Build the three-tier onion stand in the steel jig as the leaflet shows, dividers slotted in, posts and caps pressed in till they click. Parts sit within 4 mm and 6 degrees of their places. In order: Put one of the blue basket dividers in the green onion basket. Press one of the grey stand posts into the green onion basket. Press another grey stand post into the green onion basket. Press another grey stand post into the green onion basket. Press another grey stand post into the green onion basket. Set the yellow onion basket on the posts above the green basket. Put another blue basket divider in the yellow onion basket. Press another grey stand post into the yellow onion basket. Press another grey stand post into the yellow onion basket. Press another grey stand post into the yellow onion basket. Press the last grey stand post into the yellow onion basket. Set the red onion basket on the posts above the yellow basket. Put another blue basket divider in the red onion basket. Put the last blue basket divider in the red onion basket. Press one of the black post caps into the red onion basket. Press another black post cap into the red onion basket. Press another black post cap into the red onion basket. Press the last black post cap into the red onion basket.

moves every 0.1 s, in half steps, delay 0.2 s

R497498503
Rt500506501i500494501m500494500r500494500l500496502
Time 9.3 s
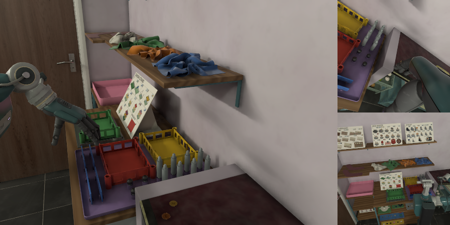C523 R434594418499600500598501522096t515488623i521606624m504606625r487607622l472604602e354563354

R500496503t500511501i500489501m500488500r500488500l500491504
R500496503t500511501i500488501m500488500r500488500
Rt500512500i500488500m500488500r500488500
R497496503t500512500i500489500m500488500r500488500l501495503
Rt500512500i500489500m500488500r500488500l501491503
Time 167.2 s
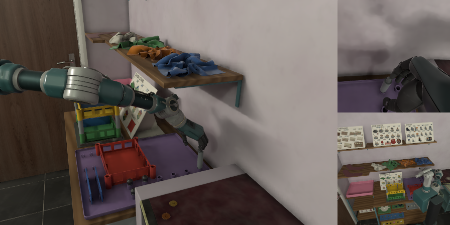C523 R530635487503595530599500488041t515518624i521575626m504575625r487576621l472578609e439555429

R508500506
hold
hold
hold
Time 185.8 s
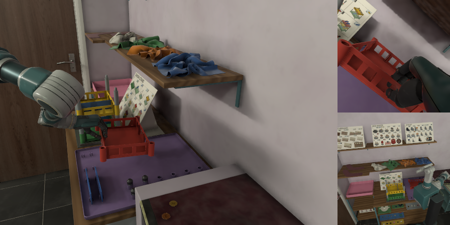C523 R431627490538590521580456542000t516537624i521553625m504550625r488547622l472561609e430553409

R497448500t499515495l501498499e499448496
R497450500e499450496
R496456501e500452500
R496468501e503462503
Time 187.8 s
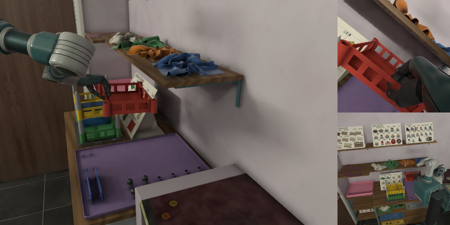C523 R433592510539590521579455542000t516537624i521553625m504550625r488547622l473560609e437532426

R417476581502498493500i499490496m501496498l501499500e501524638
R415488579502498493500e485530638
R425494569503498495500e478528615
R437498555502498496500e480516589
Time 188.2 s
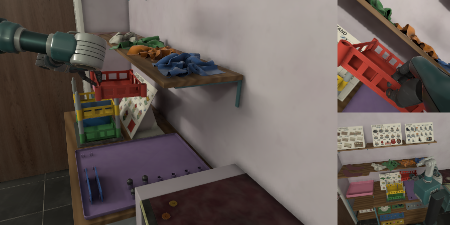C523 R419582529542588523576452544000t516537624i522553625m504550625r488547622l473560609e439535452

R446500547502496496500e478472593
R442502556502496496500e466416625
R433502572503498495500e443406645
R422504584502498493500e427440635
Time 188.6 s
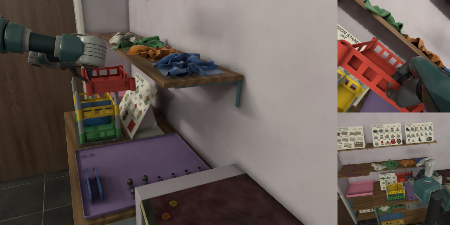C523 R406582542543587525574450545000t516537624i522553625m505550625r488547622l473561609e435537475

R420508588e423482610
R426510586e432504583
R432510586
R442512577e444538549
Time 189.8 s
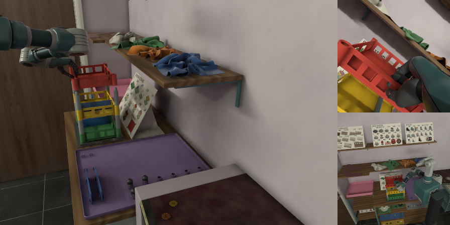C523 R379587576546585526572447545000t516537624i522553625m505550625r488547622l473561609e408536512

hold
hold
R499496498
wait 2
R497498497
hold
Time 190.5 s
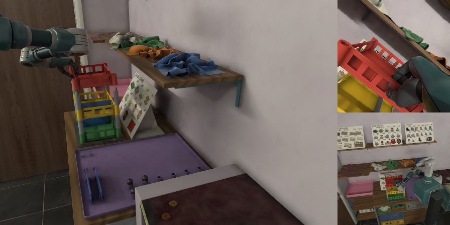C523 R380587576546585526572447545000t516537624i522553625m505550625r488547622l473561609e408536512

R497502497
R497510497e499518496
R497518497e499530493
R497520497e498534491
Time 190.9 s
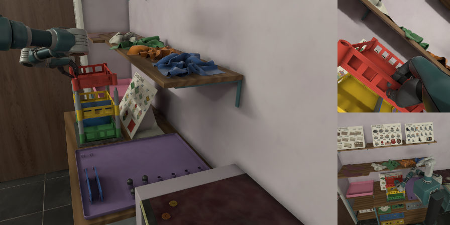C523 R380587576546585526572447545000t516537624i522553625m505550625r488547622l473561609e408536512

R499516498500500500500e502526490
R500510500500500503500e504522489
R502508499500500503500e505522488
R502510499500500503500e502524487
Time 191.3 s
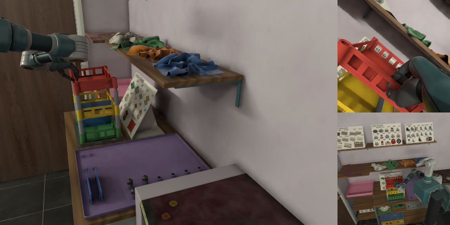C523 R380591576545585526572448545000t516537624i522553625m505550625r488547622l473561609e408542510

R499508498
R499504498
hold
hold
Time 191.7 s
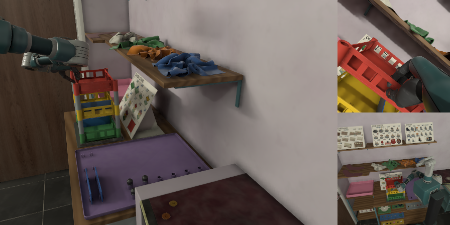C523 R380593576542587526574450546000t516537624i522553625m505550625r488547622l473561609e409547508

R499502498500500500500t500507498i499495498m500498499l501499500
R499500498t500499500i500499500m500499500l500499500
Ri500501500m500501500r500501500l500501500
Rt500498500i500501500m500502500r500502500l500502500
Rt500498500i500502500m500503500r500503500l500503500
R497494500t500497500i500503500m500503500r500504500l500503500
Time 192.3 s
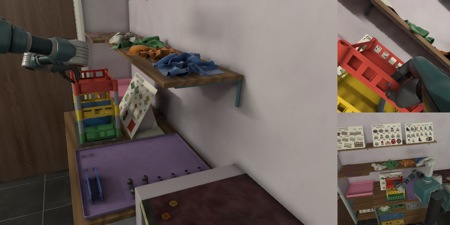C523 R380593576542587526574451546002t516535624i522554625m505551625r488548622l472561610e409547508

R497476500t499491500i500509500m500512500r500514501l500508500
R497456500t499490500i500511500m500512500r500516500l500508500
R497446497t499494500m500512500r500513500l500505500e509452511
R499446496r500508499l500501500e510430515
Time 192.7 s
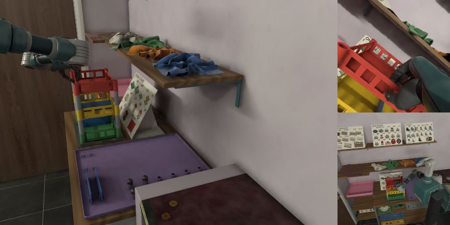C523 R380591576542587526574451546015t516530624i522560625m505559625r488557622l472568610e409546508

R512458489498502501500t500501500i499502500e515444502
R528474478494502505500e530470479
R554482458489502509500e553480451
R570480444488502511500e566478432
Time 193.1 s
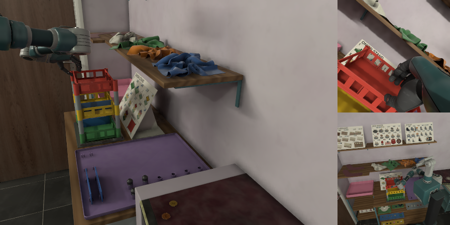C523 R382581574542587525575451546026t515526624i521567625m505567625r488568621l472570610e412536510

R581482432485504513500e574478414
R581488426483504514500m499500500e572480403
R578496422482504516500e565484395
R572502418480504517500e555484393
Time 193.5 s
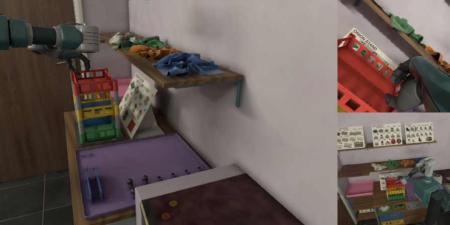C523 R396578562535593515579462548026t515526624i521567625m505568625r488568621l472570610e424531497

R567512415480504517500e547490390
R560522413480504517500e535492395
R550534411480504517500
R543542409482504516500
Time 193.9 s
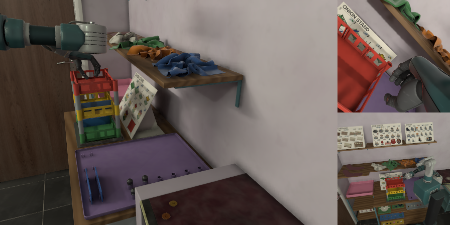C523 R411580545523597502584479550026t515526624i521568625m504568625r488568621l472570610e436528475

R536550410483504514500
R530556410485504513500
R524560412488504508500e500508409
R520564413493502504500
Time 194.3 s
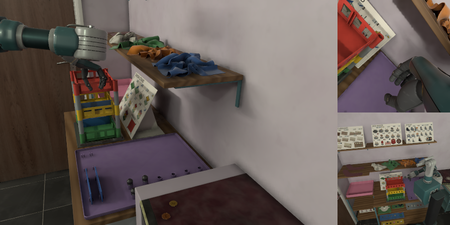C523 R420589526512599489587495549026t515526624i521568625m504568625r488568621l472570610e440530454

R516568415
R513570414
R513572414
R511574416
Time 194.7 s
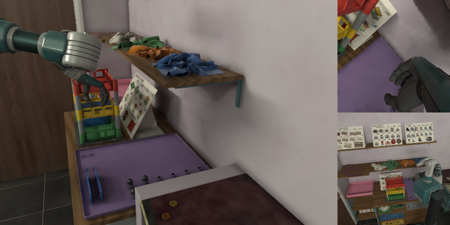C523 R424603508508599485588500548026t515526624i521568625m504568625r488568621l472570610e439532436

R511574419
R511574419e473502433
R510576420e476498442
R511578419
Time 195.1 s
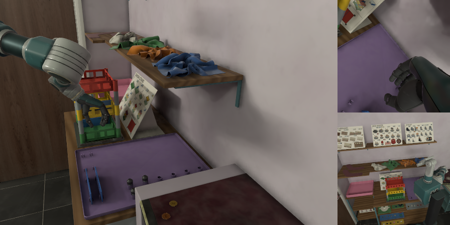C523 R427616492508599485588500548026t515526624i521568625m504568625r488568621l472570610e434536419

R511578421
R512576420
R512574423
R511570427
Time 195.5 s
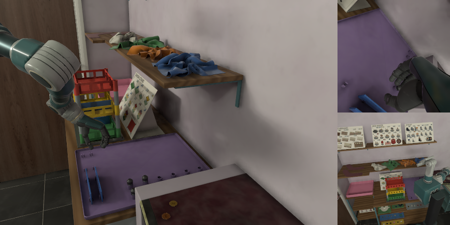C523 R430634474508599485588500548026t515526624i521568625m504568625r488568621l472570610e430536408

R510558441
R506542458
R503520479
R501506492
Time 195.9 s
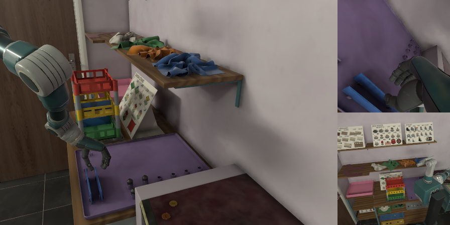C523 R432647460508599485588500548026t515526624i521568625m504568625r488568621l472570610e426538403

R499500498
hold
hold
hold
R497520503t500505500i500496500m500495500r500496500l500495500
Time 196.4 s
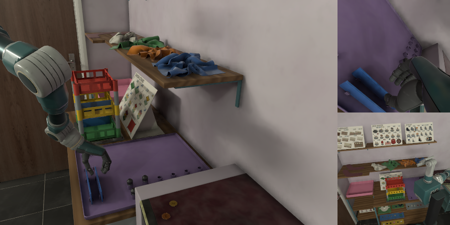C523 R433649458508599485588500548026t515526624i521568625m504568625r488568621l472570610e426538403

R495542504e511526530
R494554502i500496500m500495500r500496500l500494500
R497546503t500504500i500496500m500495500r500496500l500494500
R497528500t500504500i500496500m500495500r500496500l500494500
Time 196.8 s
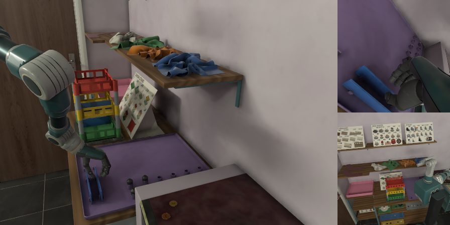C523 R432655458508599485588500548018t515530624i521564625m504563625r488565621l472566610e427541405

Ri500496500m500495500r500496500l500494500
R497498500499500498500t499504500i500496500m500495500r500496500l501493499
Rt499504500i500496500m500495500r500496500l501493499
Rt500504500i500496500m500495500r500496500
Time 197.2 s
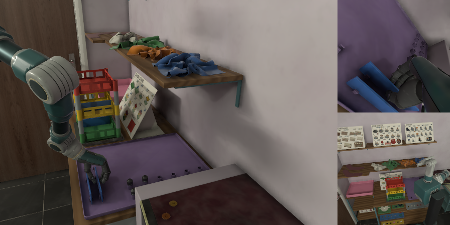C523 R432660458508599485588500548009t516534624i521560625m504558625r488560621l472559610e428545409

Rt500504500i500495500m500495500r500496500l500498500
Rt500505500i500495500m500499500r500496500
R497496500t500500499i500495500r500496500
R497484500t501506498i500498499m501497499r500493500l500497500
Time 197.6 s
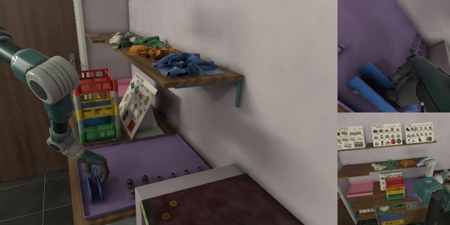C523 R432660458509598484588500548001t515537625i521555626m503553626r488555621l473553609e428545409

R497466500t501512496i500495498m501495498
R497448500t502518494i500493497m501495498
R497438500i499493497r500498499
R497442500i499491496m500495498r500498499l500499500
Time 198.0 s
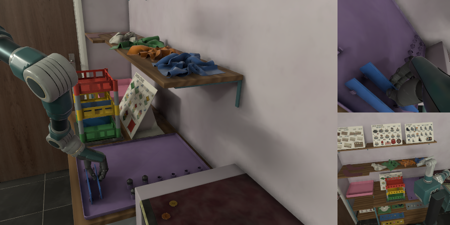C523 R432655458509598484588500548000t515538624i521554626m504552626r487550622l472551609e427543408

R497454500t501516494
R497474500l500499500
R498490501
hold
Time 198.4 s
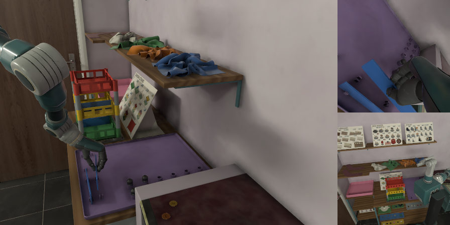C523 R432645458509598485588500548000t516539624i521555626m504552626r487549622l472550609e425536401

hold
R495482512502496499500
R494464529502490499500
R489444552504484499500
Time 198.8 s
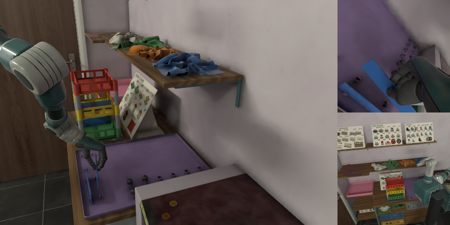C523 R432644459508598485588500548000t516539624i521555626m504552626r487549622l472549609e425536401

R487434567504478499500
R485424574506474498500t500516494r501498499e503478500
R485422577505472496500
R485420577507472496500
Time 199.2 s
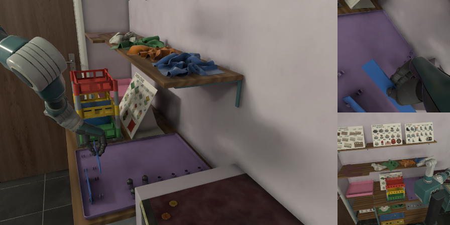C523 R431633470511599488581498559000t516539624i521555626m504552626r487549622l472549609e425533399

R483422578507470496500
R483420578507468496500
R482420580506466498500
R483422578507466496500
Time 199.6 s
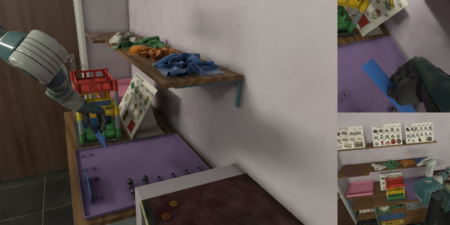C523 R428617486515599496567493574000t516539624i521555626m504552626r488549622l472549609e426530400

R483422578507466496500
R481422578509466498500
R479424579509464498500e518476527
R478426578507464496500
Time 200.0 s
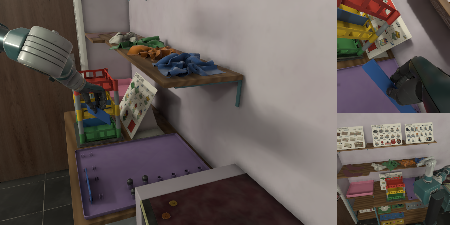C523 R426601502517598504547488587000t516539624i521555626m504552626r488549622l472549609e429527404

R479426579509464495500
R476428579509464498500
R475430581509464498500t499515494i499490496
R473432585507464496500
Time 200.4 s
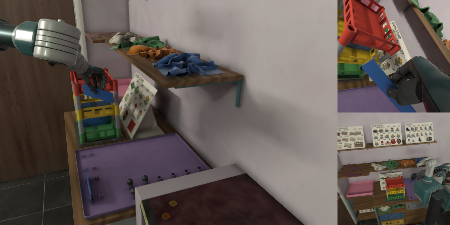C523 R422586519517597514523482596000t516539624i521555626m504552626r488549622l472549609e433523411

R472436586509466495500e520466565
R469442589509466495500e518460572
R464450590509466498500
R461458595509466498500
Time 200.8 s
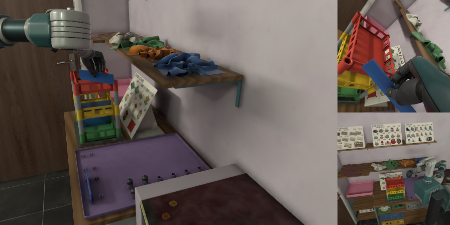C523 R417573537515596524498476597000t515539624i520555625m504552626r488549622l472549609e438517424

R458470598507466496500
R455486600507466496500
R453500602509468498500e496478605
R454516599509470498500e488480608
